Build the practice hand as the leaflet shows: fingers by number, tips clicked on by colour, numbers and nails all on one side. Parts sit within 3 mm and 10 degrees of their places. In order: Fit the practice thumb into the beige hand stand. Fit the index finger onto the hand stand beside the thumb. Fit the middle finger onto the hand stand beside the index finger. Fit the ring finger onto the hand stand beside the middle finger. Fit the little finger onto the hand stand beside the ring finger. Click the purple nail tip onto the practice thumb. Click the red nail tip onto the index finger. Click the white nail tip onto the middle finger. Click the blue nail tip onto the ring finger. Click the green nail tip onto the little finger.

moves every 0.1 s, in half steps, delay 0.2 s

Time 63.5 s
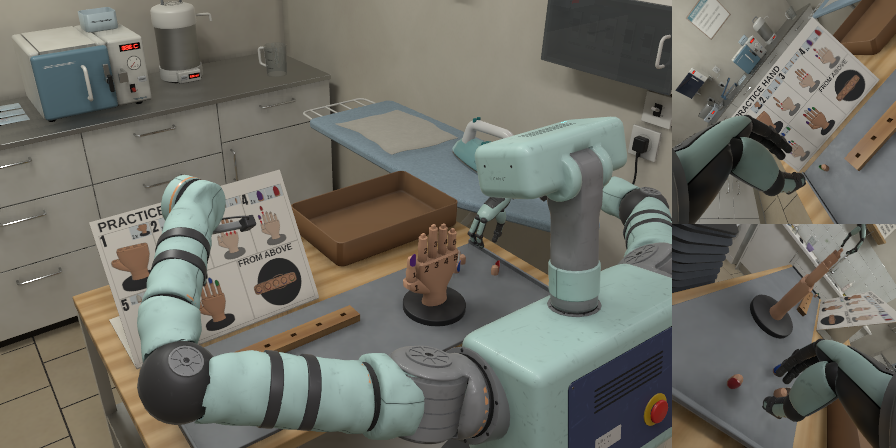C529 R584699582500600501411501454028t513519604i518560605m503560605e649658542 L440651482501600500547500412028t512481605i517440605m504440605e455627390

R509518483
hold
hold
hold
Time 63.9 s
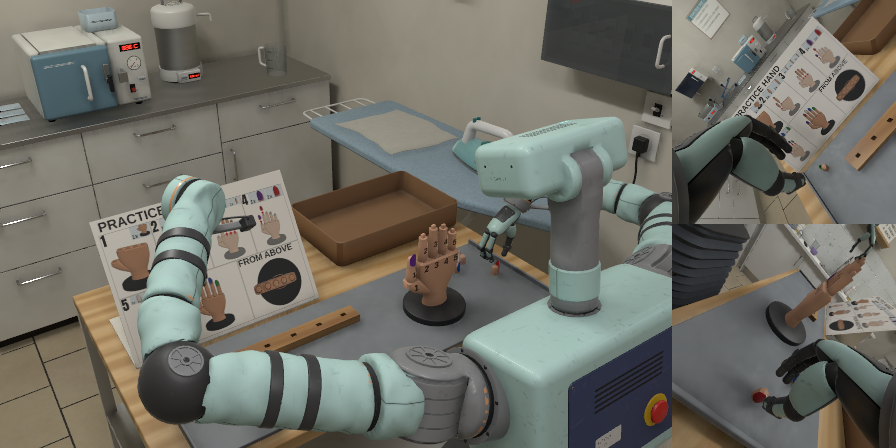C529 R588704576500600501412500452028t513519604i518560605m503560605e658659538 L439651483501600500547500412028t512481605i517440605m504440605e455627390

R501516499500498500500
R500534500499496499500
R500538500
R499532499
R500518497
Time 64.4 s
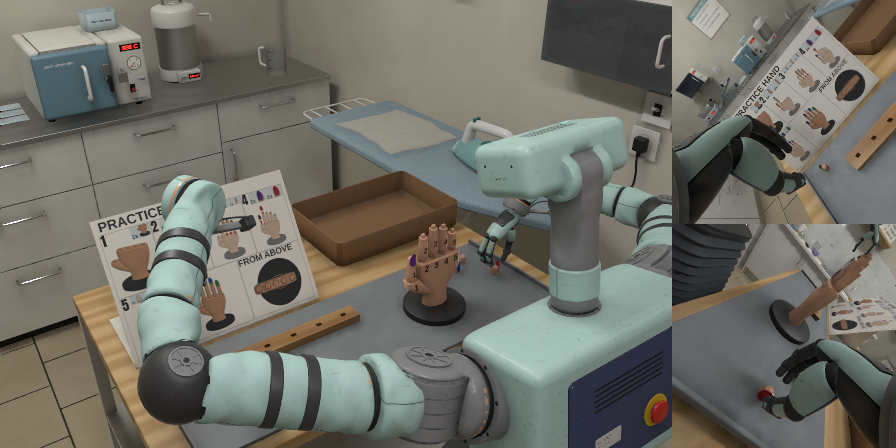C529 R588707576500600500413500451028t513519604i518560605m503560605e657661538 L439651482500600500547500412028t512481605i517440605m504440605e455627390

hold
hold
hold
hold
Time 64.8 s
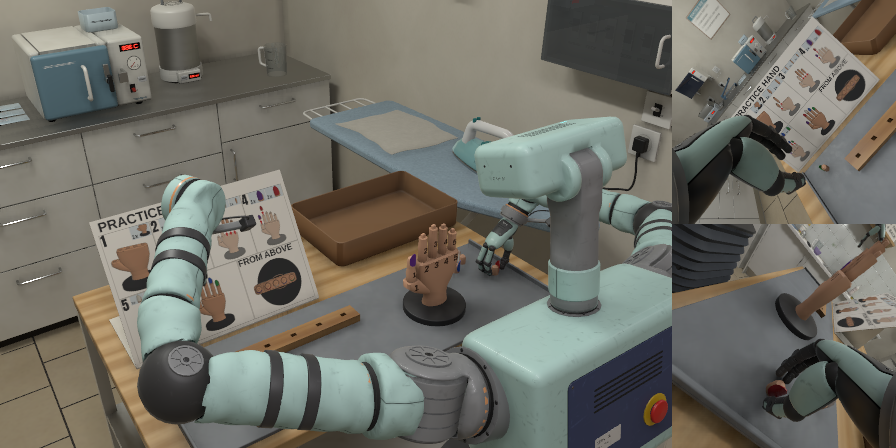C529 R587712576500600500413500451028t513519604i518560605m503560605e656664538 L439651483500600500547500412028t512481605i517440605m504440605e455627390

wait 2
R500496500
hold
R501498499
hold
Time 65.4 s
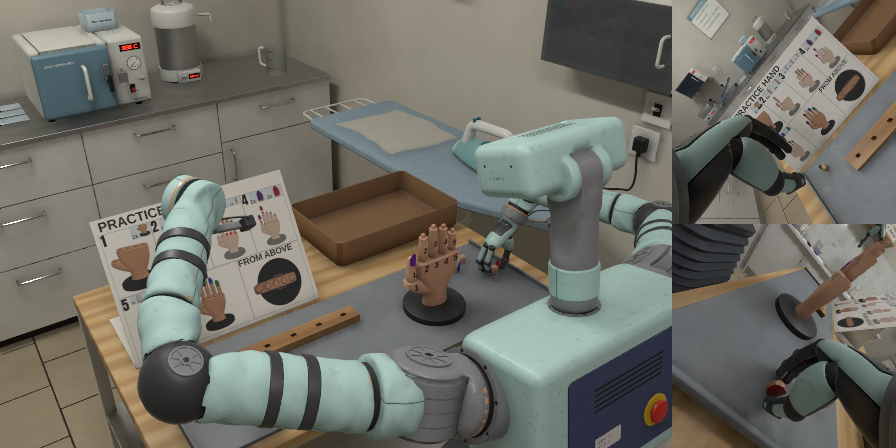C529 R587712576500600500413500451028t513519604i518560605m503560605e656664538 L439651483501600500547500412028t512481605i517440605m504440605e455627390

hold
Rt500505500i500495500m500495500
R502494496t500509500i500490500m500490500
R502496496t500503500i500499500m500499500
Ri500499500m500499500
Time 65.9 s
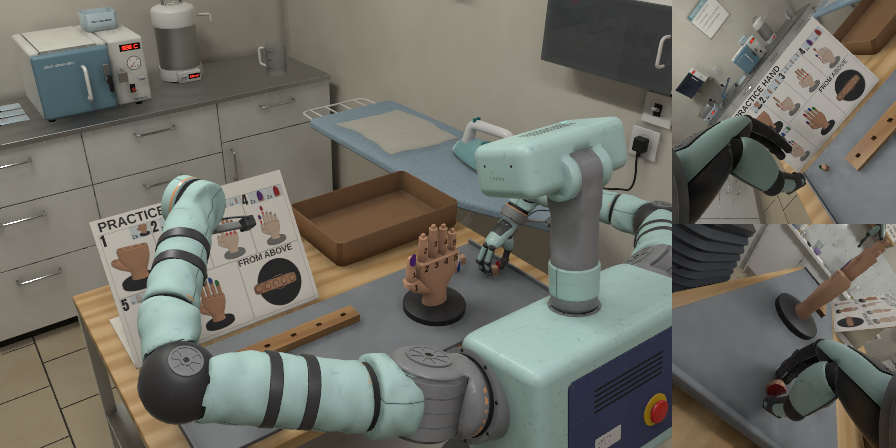C529 R587712576500600500413500451024t513521604i518558605m503558605e656664538 L439651483501600500547500412028t512481605i517440605m504440605e455627390

R501500499t500503500i500496500m500496500
Rt500503500i500496500m500495500
Rt500504500i500495500m500495500
R500494500t500502499i500499499m500500499
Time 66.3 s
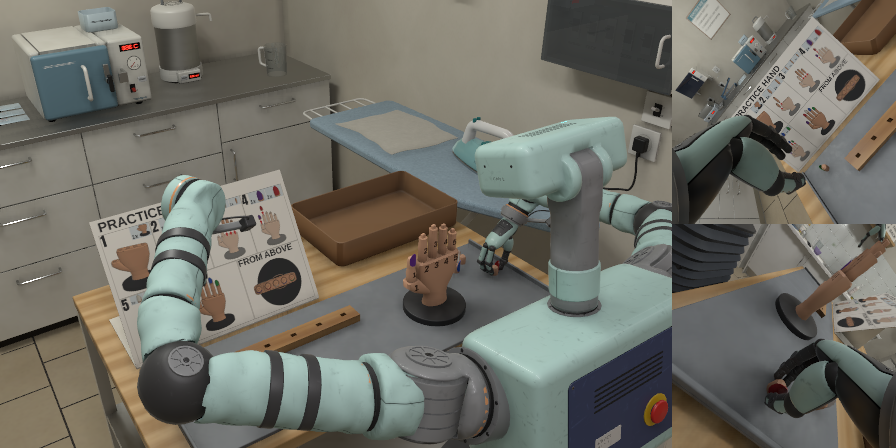C529 R587713576500600500413500451016t513525604i518553605m503553605e656664538 L439651483501600500547500412028t512481605i517440605m504440605e455627390

R497480503500502500500t501507498i500496499m500498499
R490464507500508500500t501512496i499493497m500497498
R473446509500518500500t501513496i499492497m500496498
R456432511501530501500i499492497m500495498
